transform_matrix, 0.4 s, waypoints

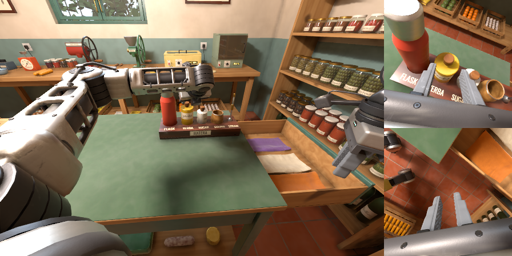R 481 -97 981, 0 -2 -100, 100 -2 0, 22. L 571 393 987, 48 60 -64, 78 -62 1, 43. Base. Head 35 34. Camera 112 51 1235, 67 48 -57, 58 -81 0
right matrix: 0.017 1.000 -0.003 0.481 1.000 -0.017 -0.022 -0.097 -0.022 -0.003 -1.000 0.981; gripper: 0.022
left matrix: 0.395 0.783 0.481 0.571 0.506 -0.622 0.598 0.393 0.767 0.007 -0.642 0.987; gripper: 0.043
base: 0.000 0.000 0.000
head: 0.619 0.601

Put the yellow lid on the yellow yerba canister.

right matrix: 0.017 1.000 -0.003 0.481 1.000 -0.017 -0.022 -0.097 -0.022 -0.002 -1.000 0.981
left matrix: 0.412 0.757 0.507 0.549 0.480 -0.653 0.586 0.370 0.774 0.002 -0.633 1.002
